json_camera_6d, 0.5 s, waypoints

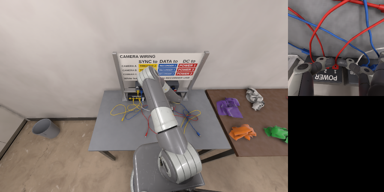R 262 65 1146, 3 12 99, -100 0 3, 4, tips 0 -15 158, 30 126 156, 0 12 161, -30 126 156. Base. Camera 988, 0 -62 -79
{"arm": {"position": [0.262, 0.065, 1.146], "rotation": [0.000, 0.993, -0.121, -0.999, 0.004, 0.033], "gripper": 0.004, "thumb": [0.000, -0.015, 0.158], "index": [0.030, 0.126, 0.156], "middle": [0.000, 0.012, 0.161], "ring": [-0.030, 0.126, 0.156]}, "base": [0.000, 0.000, 0.000]}

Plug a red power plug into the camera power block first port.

{"arm": {"position": [0.262, 0.048, 1.160], "rotation": [0.027, 0.991, -0.130, -1.000, 0.026, -0.015], "gripper": 0.000, "thumb": [0.000, -0.002, 0.150], "index": [0.030, 0.126, 0.156], "middle": [0.000, -0.010, 0.146], "ring": [-0.030, 0.126, 0.156]}, "base": [0.000, 0.000, 0.000]}
